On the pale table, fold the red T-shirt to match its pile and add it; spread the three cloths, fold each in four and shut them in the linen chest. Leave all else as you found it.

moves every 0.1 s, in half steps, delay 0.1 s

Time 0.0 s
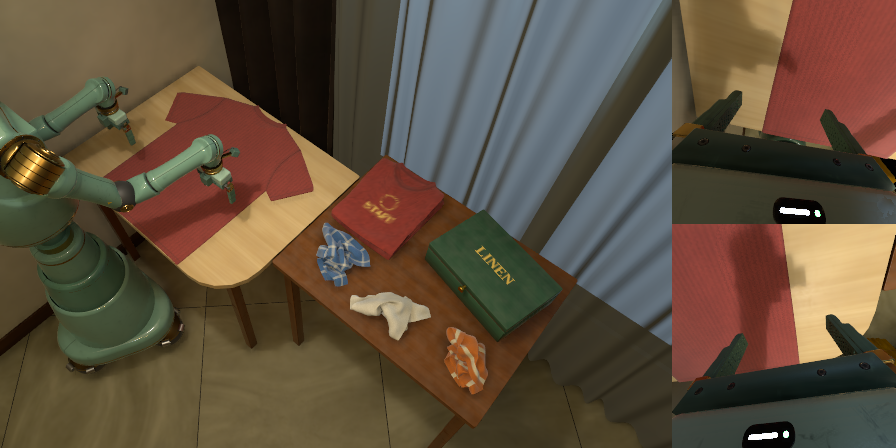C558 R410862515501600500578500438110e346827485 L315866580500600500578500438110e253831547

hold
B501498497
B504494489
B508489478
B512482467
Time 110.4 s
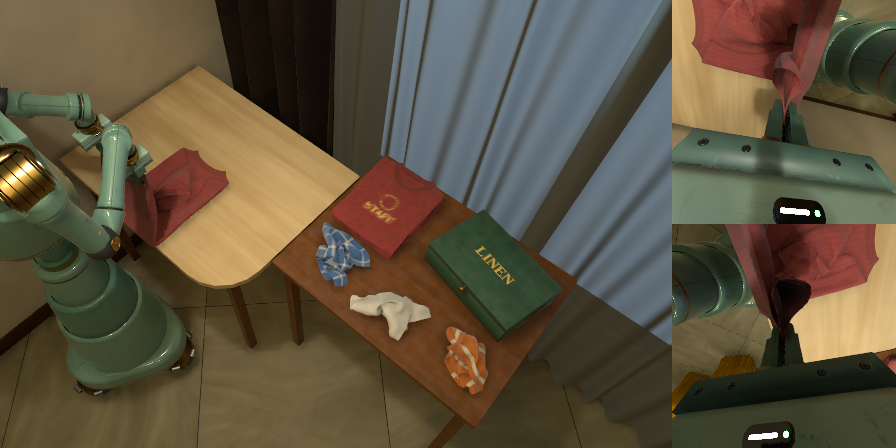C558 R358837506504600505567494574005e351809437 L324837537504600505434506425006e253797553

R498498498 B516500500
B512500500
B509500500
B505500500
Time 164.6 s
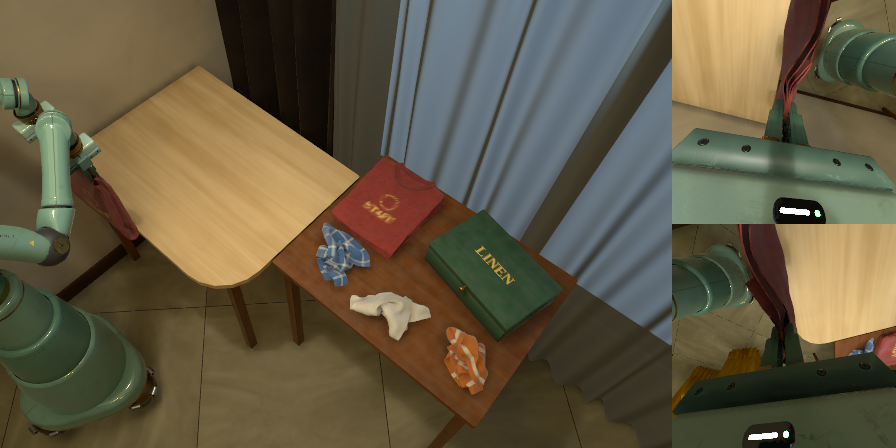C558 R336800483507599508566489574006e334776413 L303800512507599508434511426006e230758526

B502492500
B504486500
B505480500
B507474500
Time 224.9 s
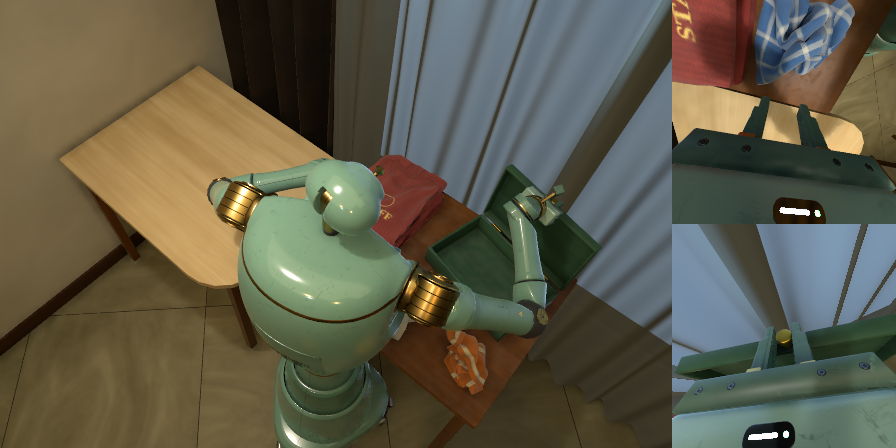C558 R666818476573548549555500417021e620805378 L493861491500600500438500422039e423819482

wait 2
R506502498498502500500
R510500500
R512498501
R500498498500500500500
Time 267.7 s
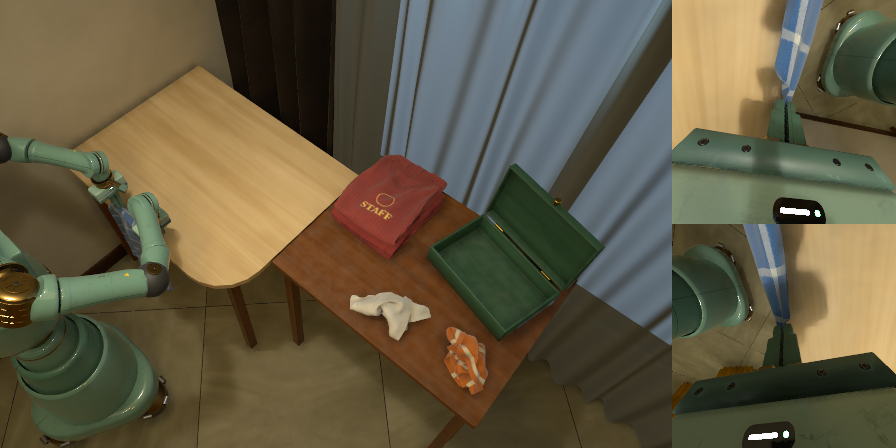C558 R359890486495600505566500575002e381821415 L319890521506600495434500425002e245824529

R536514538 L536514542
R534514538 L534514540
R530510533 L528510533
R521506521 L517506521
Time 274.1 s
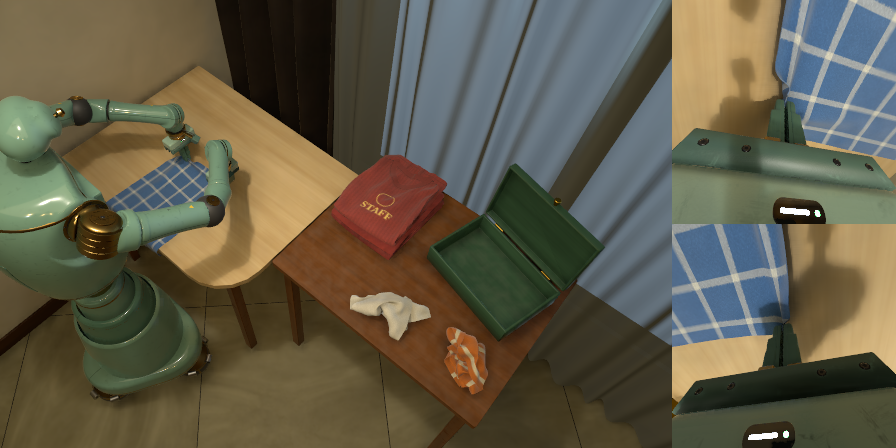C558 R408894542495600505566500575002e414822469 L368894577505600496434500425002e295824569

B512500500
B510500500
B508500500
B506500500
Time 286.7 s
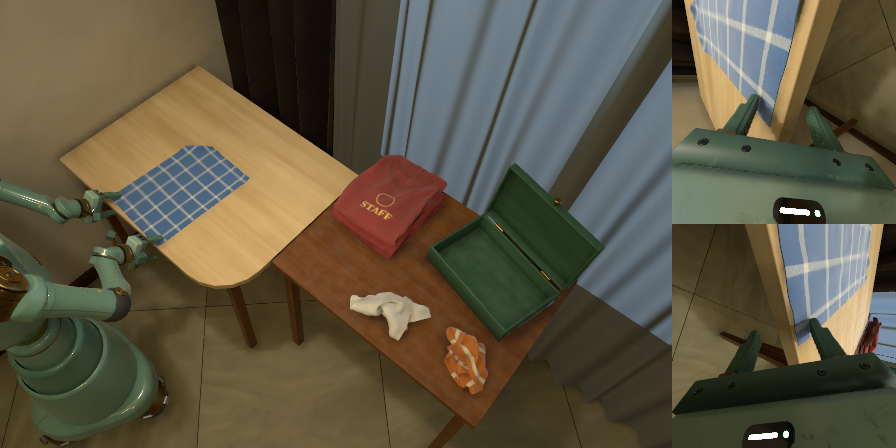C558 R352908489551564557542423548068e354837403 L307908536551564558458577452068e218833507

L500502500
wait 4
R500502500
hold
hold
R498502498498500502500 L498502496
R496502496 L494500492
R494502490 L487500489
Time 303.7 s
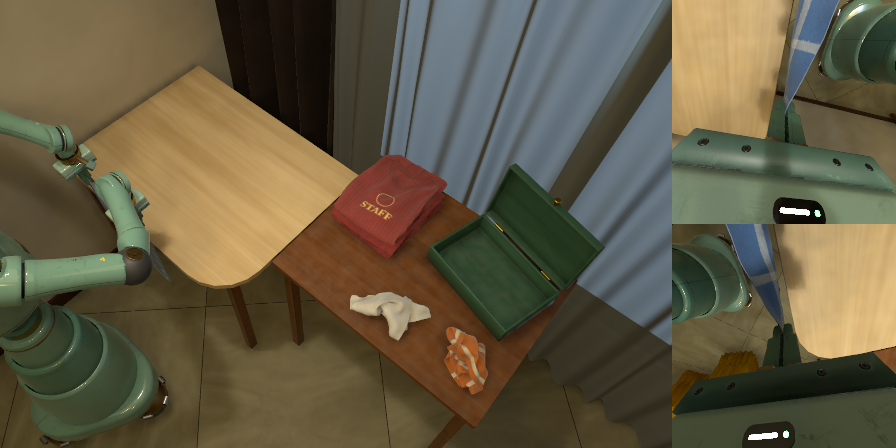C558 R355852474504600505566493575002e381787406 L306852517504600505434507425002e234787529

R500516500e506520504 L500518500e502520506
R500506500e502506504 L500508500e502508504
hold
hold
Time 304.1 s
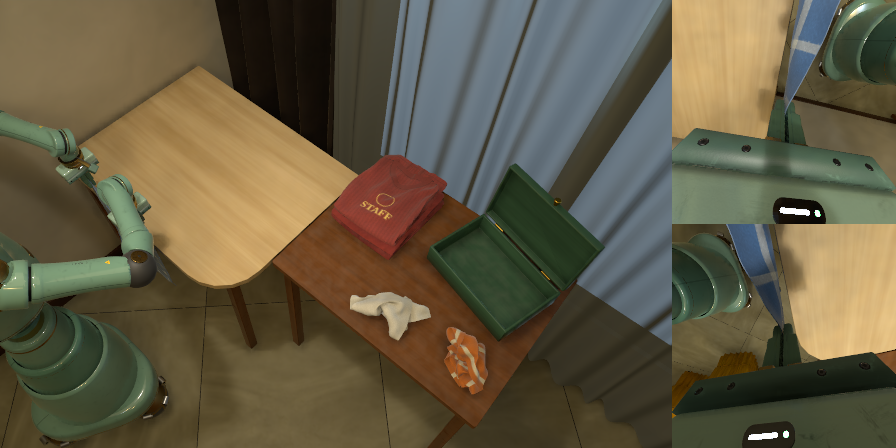C558 R355855474504600505566493575002e382792406 L307855518504600505434507425002e234792530

hold
hold
hold
B502500500
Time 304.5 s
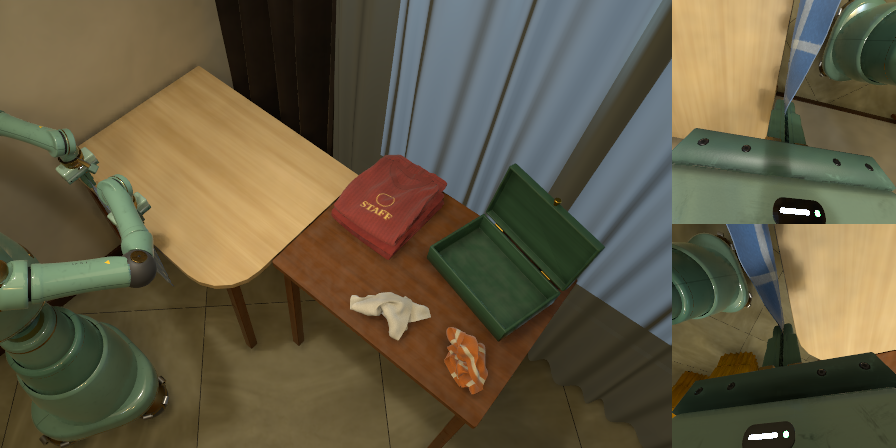C558 R355856474504600505566493575002e382792406 L307856518504600505434507425002e234792530

B505500500
B508500500
B511500500
B513500500
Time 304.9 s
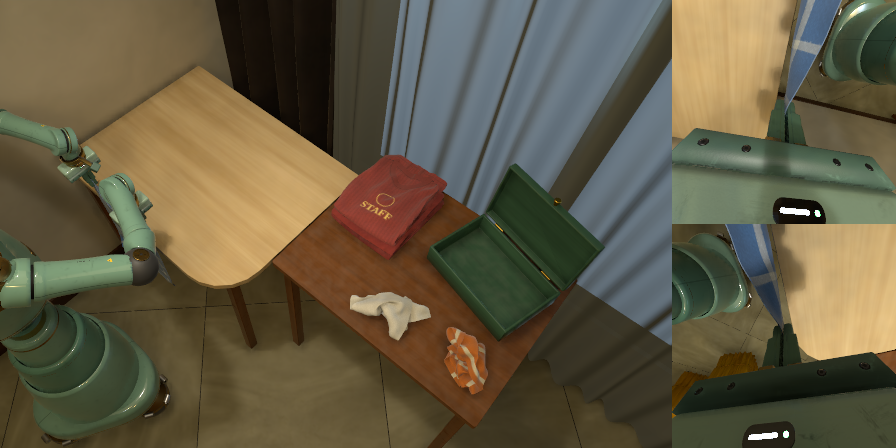C558 R357856477504600505566493575002e384792409 L309856520504600505434507425002e236792532

B515500500
B518500500
B520500500
B522500500
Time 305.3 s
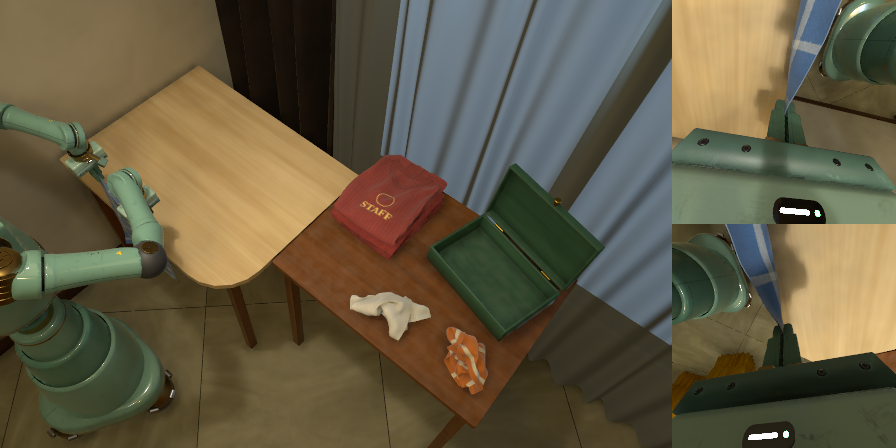C558 R362856481505600505566493575002e388792413 L313856525504600505434507425002e240792536

B524500500
B526500500
B527500500
B528500500
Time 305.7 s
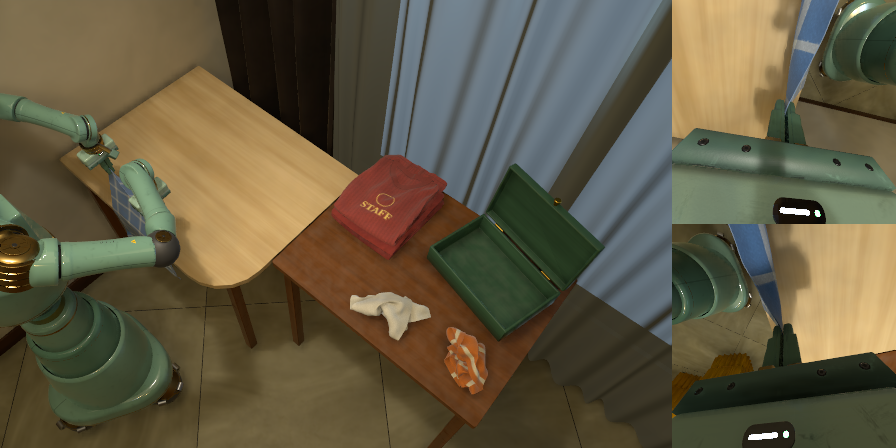C558 R370856490504600505566493575002e397792422 L321856534504600505434507425002e249792546

B528500500
B529500500
B529500500
B528500500
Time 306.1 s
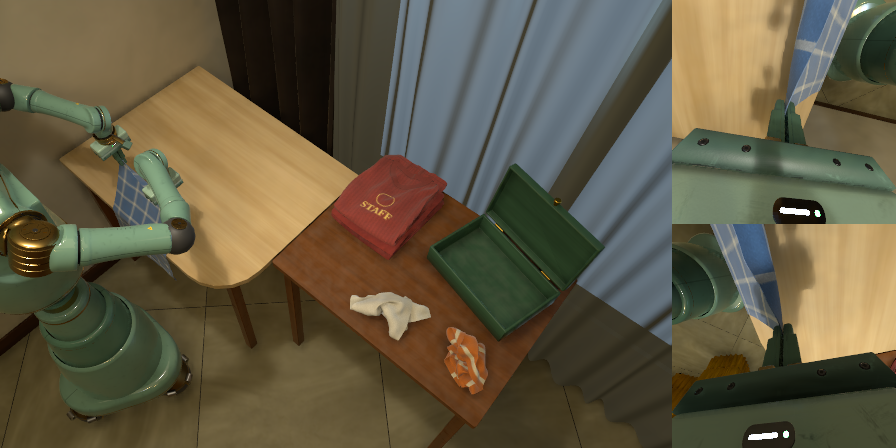C558 R377856499504600505566493575002e403792429 L328856542504600505434507425002e255792553

B528500500
B527500500
B527500500
B525500500
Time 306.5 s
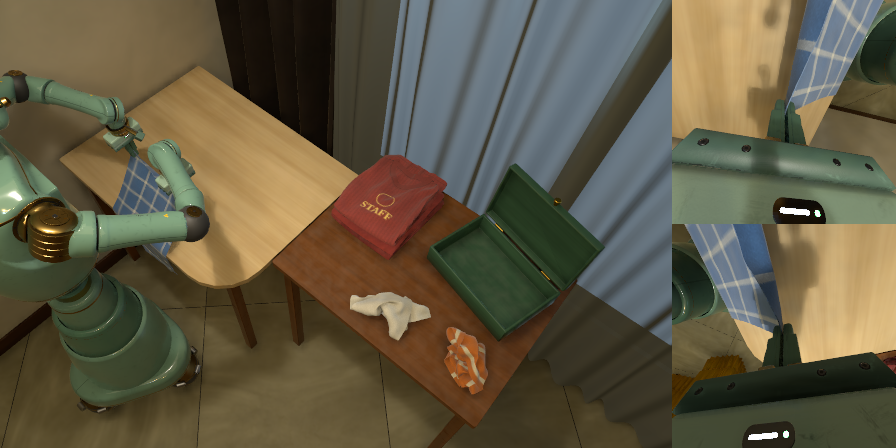C558 R385856508504600505566493575002e411792438 L336856551504600505434507425002e263792562

B523500500
B522500500
B520500500
B517500500
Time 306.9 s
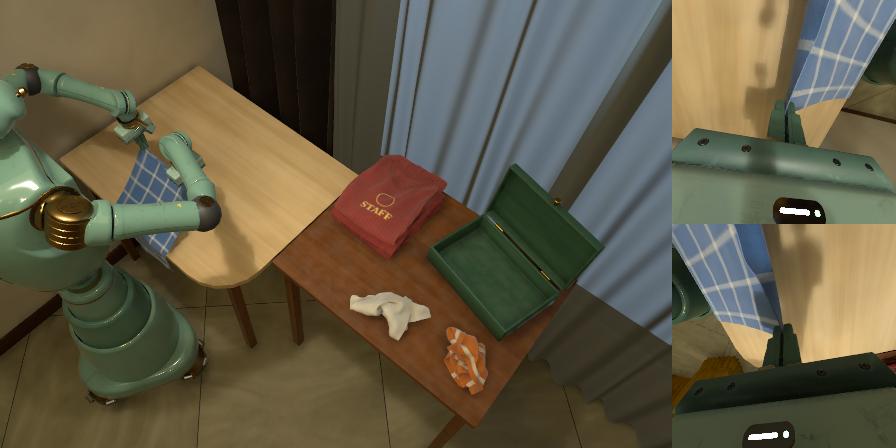C558 R392856516504600505566493575002e419792448 L344856559504600505434507425002e271792572

B515500500
B512500500
B510500500
B507500500
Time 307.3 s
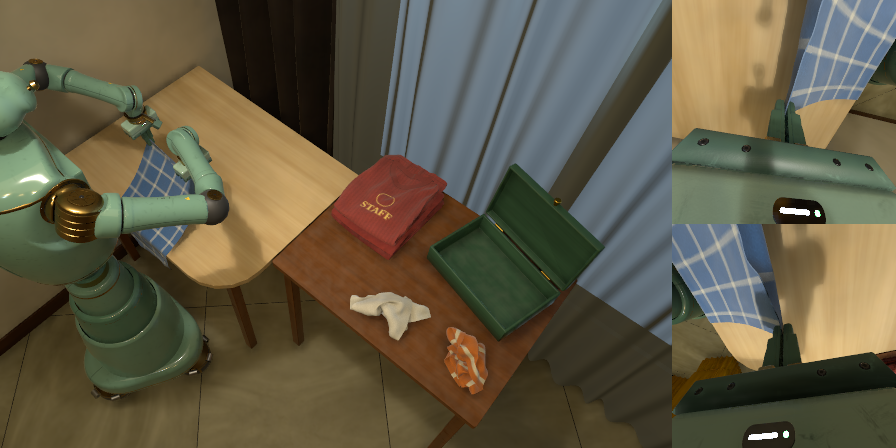C558 R396856520504600505566493575002e423792452 L347856563504600505434507425002e275792576

B504500500
hold
hold
hold
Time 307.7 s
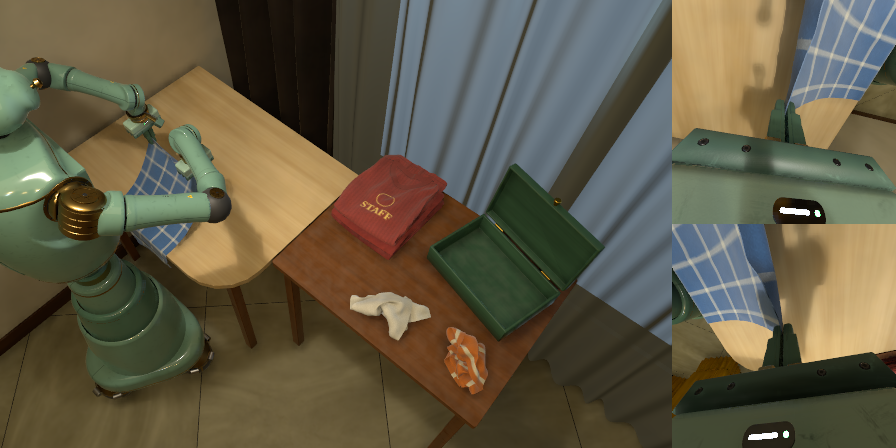C558 R397856521504600505566493575002e424792453 L348856564504600505434507425002e275792577

R504500506 L504500506
R513500513 L513500513
R521498523 L521498521
R527498529 L527498529
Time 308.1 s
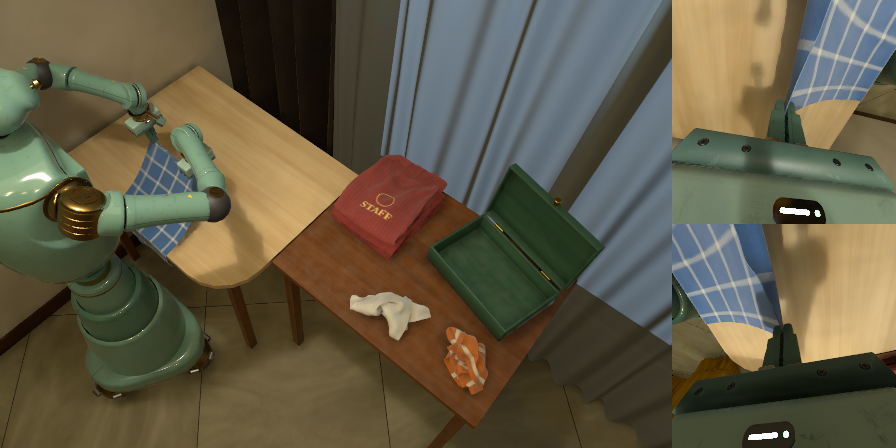C558 R399856524504600505566494575002e423791454 L350856567504600505434506426002e278792576

R529498531 L528498533
R528498533 L530498533
R528498535 L530498533
R530500533 L530498533
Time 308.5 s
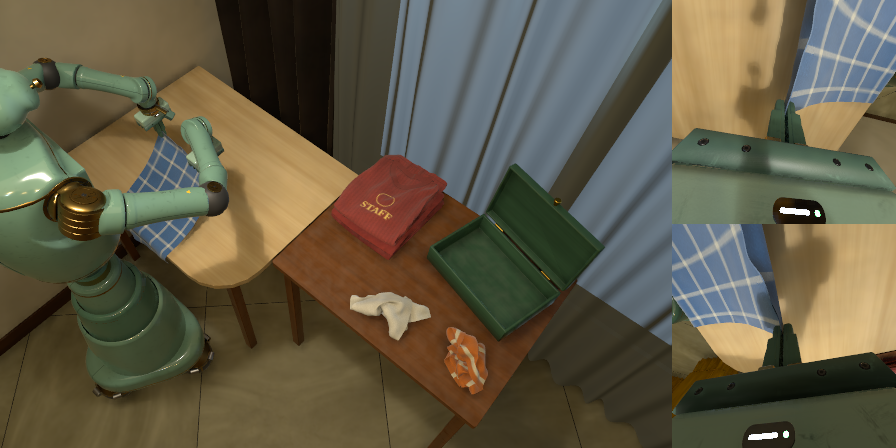C558 R405855531504600505566494575002e421791459 L357856574504600505434506425002e283791575

R530500533502500498500 L528500535502500498500
R530500533504500496500 L530500535504500496500
R530500533506500496500 L530500533506500496500
R530500535506500496500 L530500533506500496500
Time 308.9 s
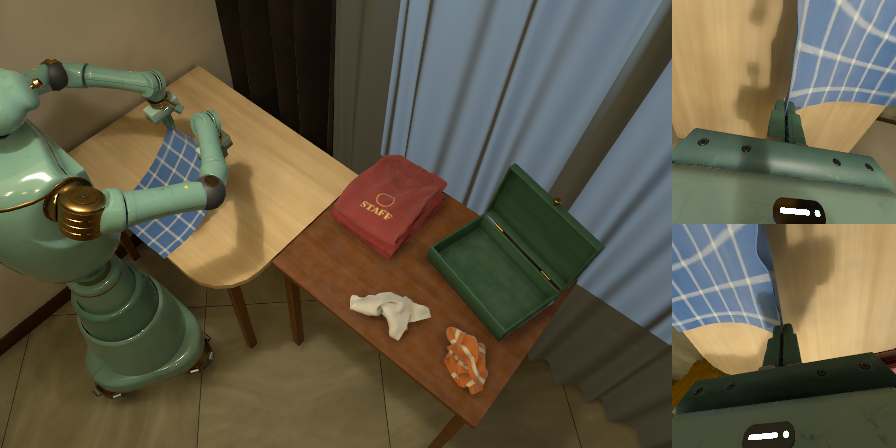C558 R411856537506600506566492575002e419791462 L363856581506600506434508426002e287791574

R532500535506500496500 L530500535506500496500
R528500533504500496500 L528502533504500496500
R523500525504500496500 L523502525504500496500
R515500517 L515500517
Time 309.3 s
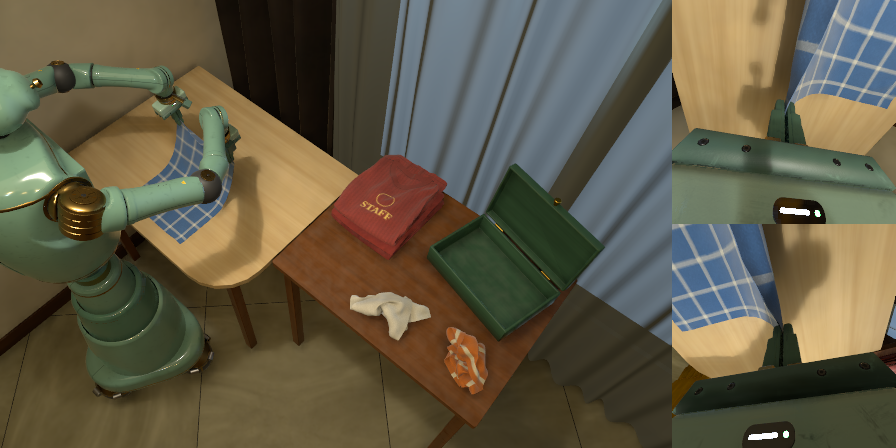C558 R418856544508599509566488574002e416790467 L369856588508599509434512426002e293791572

R506500508 L506498508502500498500
L502498502
hold
hold
hold
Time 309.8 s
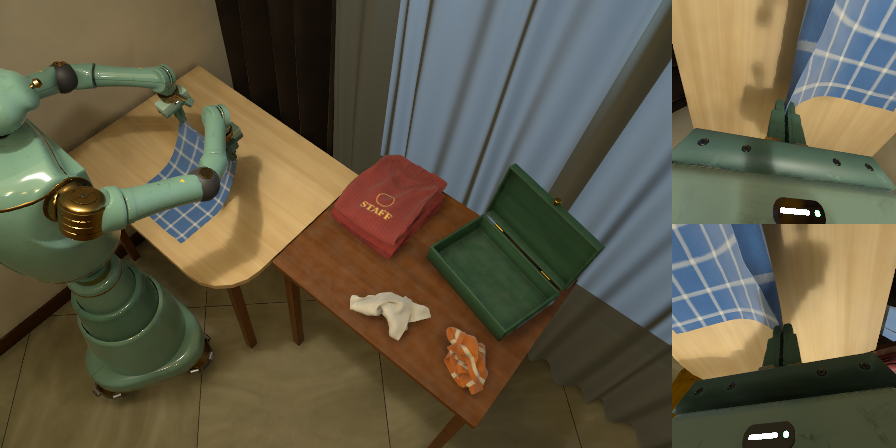C558 R419856546509599510566486574002e415790469 L370856589509599510434514426002e295791572

hold
R494498490 L490498490
R483498481 L481498481
R473498469 L470498467498500502500
R466498460498502502500 L462498456
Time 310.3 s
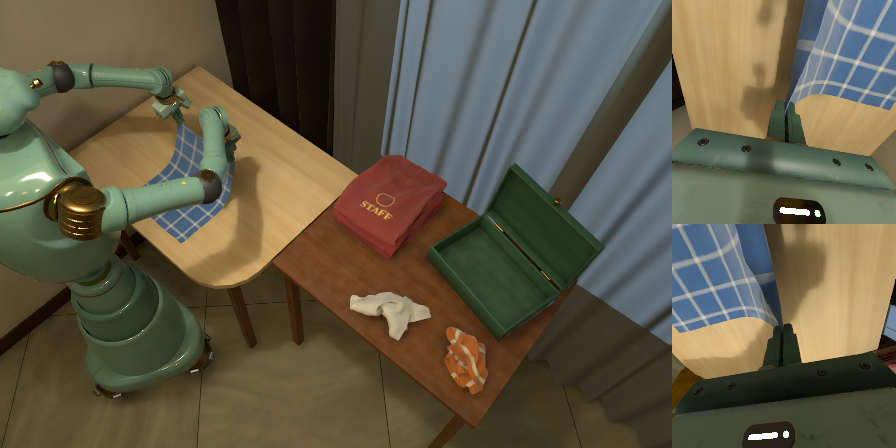C558 R417856543509599510566486574002e416791467 L368856587509599510434514426002e292791573

R462500456 L458500454498500502500
R462500456496500502500 L458500456
R464500458 L460498458496500502500
R466500460 L462500460496500504500
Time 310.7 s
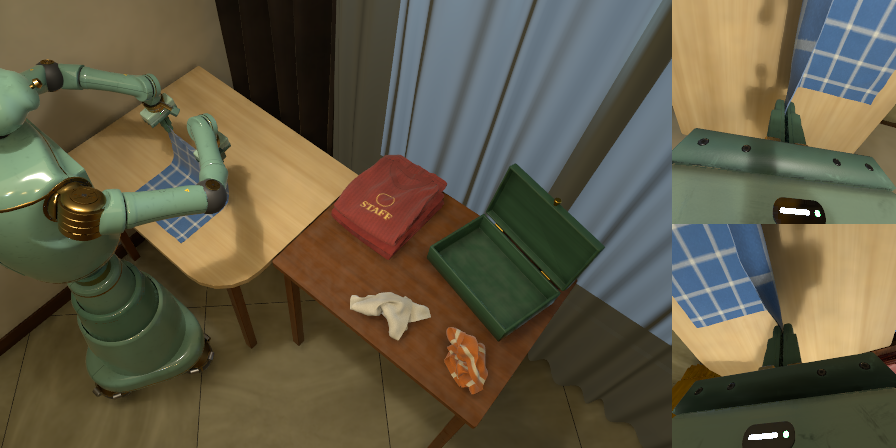C558 R409856534509599509566487574002e420792460 L359856577509599510434513426002e284792575

R466502464 L464504462498500502500
R468506465500500500500 L468508463500500500500
R470516467502500500500 L470516467502500498500
R472528467502500498500 L470526467504500498500
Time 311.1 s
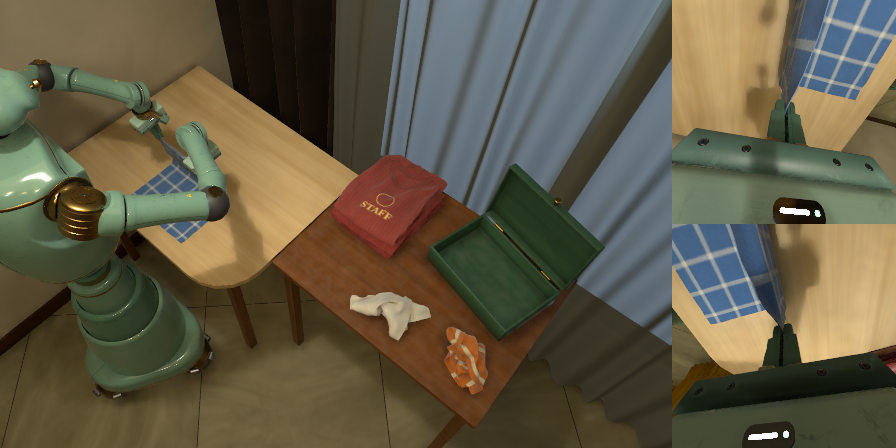C558 R401858526509599510566487574002e422793453 L351858569509599509434513426002e276794576

R475538469504500496500 L472538467504500498500
R475546469504500496500 L475546469504500498500
R475550471504500498500 L475550471504500496500
R473554471504500498500 L475552471504500496500
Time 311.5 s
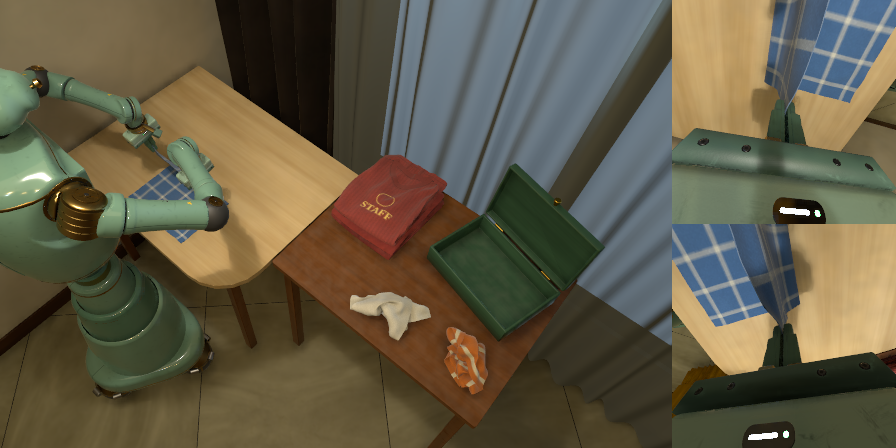C558 R397866520511599512566484574002e421798450 L346866563510599512435516426002e272797574

R475552473504500496500 L475552471504500496500
R475550471506500496500 L475550471504500496500
R475544471506500496500 L477544471504500496500
R475540471506500496500 L475538471506500496500
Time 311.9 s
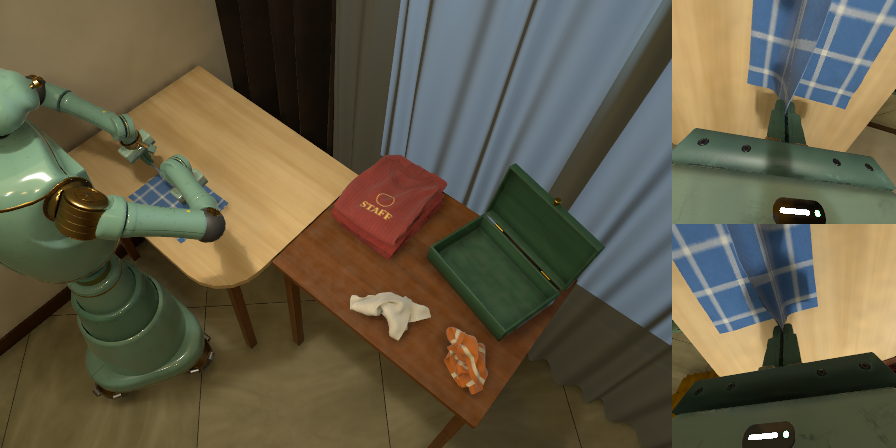C558 R390878513514598516565479573002e418806444 L340878556513598515435520427002e267805570

R475536471504500496500 L473536469506500496500
R473534469504500496500 L473534469506500494500
R473534469506500496500 L473534471506500494500
R473534469506500496500 L473534469506500496500
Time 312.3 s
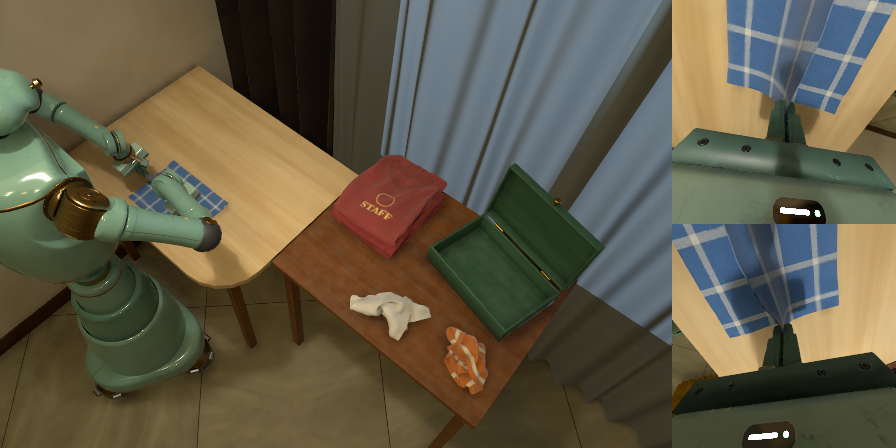C558 R385885508517597518564475572002e415810441 L335885550517597519436525427002e263808567

R475532471506500496500 L475532469506500496500
R475530471506500494500 L477530471506500496500
R477526473506500494500 L477528473504500496500
R477526475506500496500 L477526475506500494500
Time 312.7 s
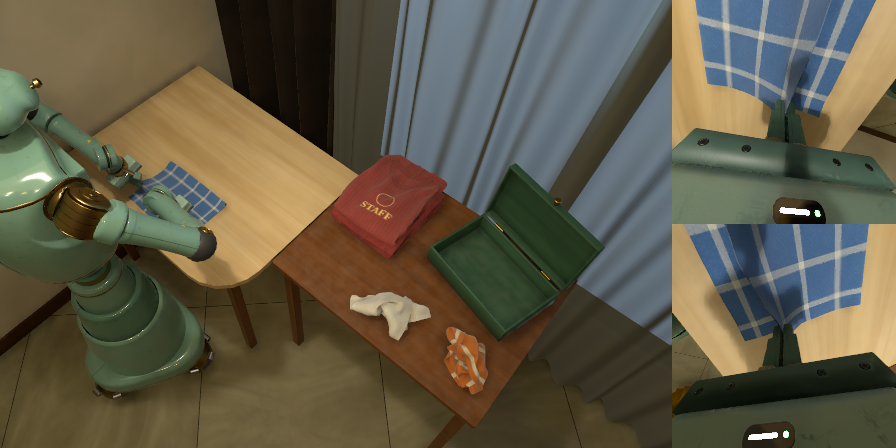C558 R380892502520595523564470571002e412815437 L330892544519595523437530428002e259813562

R481524479506500496500 L481522481506500494500
R485520483506500496500e490510492 L485520483506500496500
R487516485504500496500 L487516485504500496500
R489514486504500496500 L489514486504500496500
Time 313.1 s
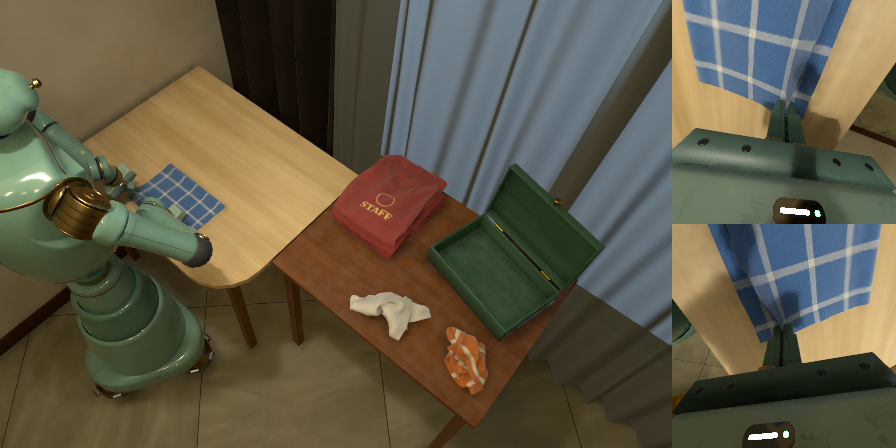C558 R376898497524593527562464570002e408818434 L326898540523594527438535430002e256817558

R492510490 L492510492
R496506494502500498500 L494506494502500498500
hold
L500500500502500500500
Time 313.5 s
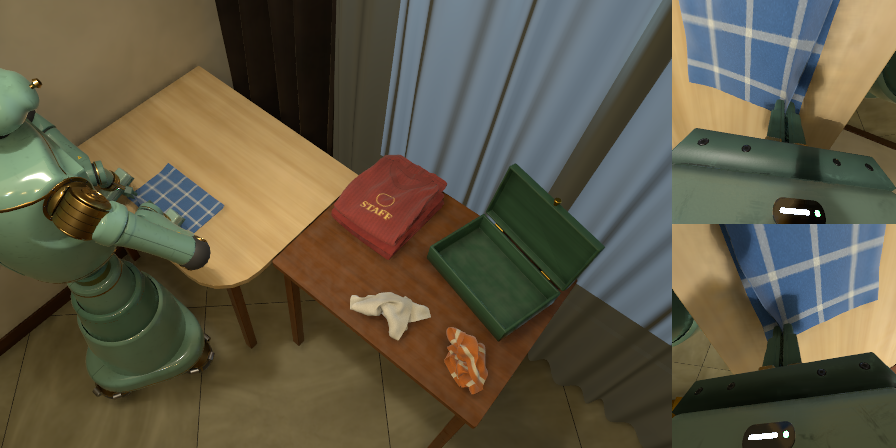C558 R375899496525593528562462569002e407820433 L324899538525593528439537430002e255818557

hold
hold
hold
R502500502500500500510 L502498502500500500510
R504498504500500500508 L504498504500500500508
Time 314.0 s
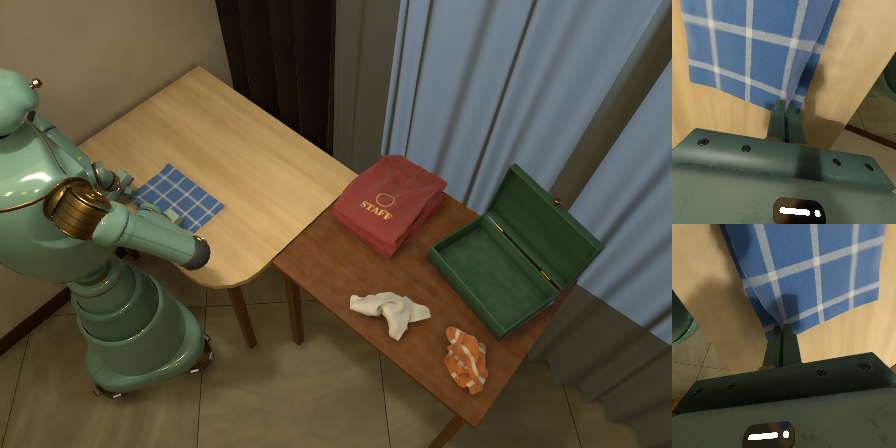C558 R375899496525593528562462569002e407820433 L324899538525593528439538430002e255818557

R504496506 L504498506
R504496506502500500504 L504496504500500500504
R500498502
R498498496 L498498498
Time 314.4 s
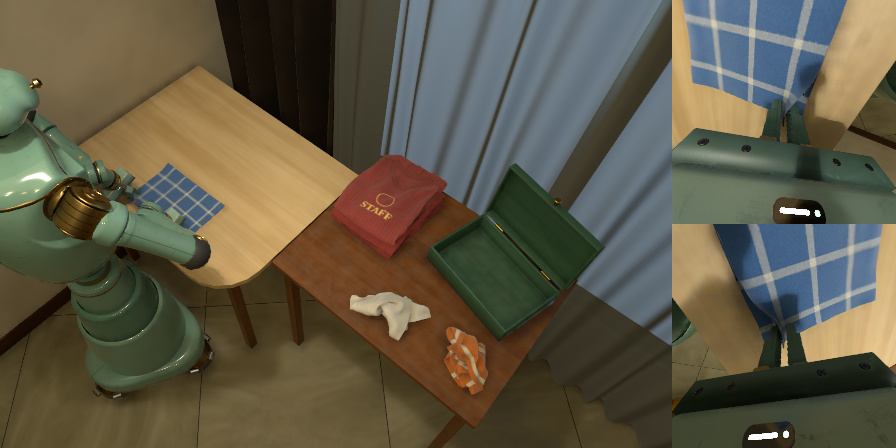C558 R376899497525593528562462569010e407819433 L325899539525593528439537430014e255817557

R489498486 L487498489
R483498479500500500507 L481496479500500500503e490500498
R483494481 L483494481
R489488488500500500507 L489488488500500500507
